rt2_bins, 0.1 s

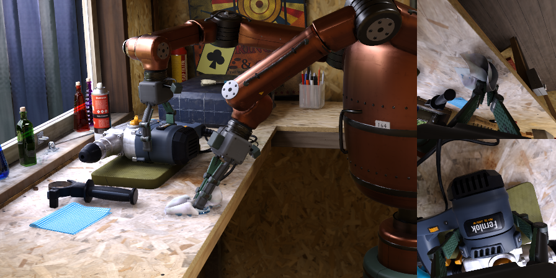R 657 -363 87, -2 -1 -100, 84 54 -2, 121. L 727 -19 26, 54 -10 -84, 18 98 0, 4. Camera 1493 1330 587, -49 -83 -25, -86 51 -3

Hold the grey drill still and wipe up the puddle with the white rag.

0 128 128 128 128 128 128 48 125 127 128 128 128 128 255
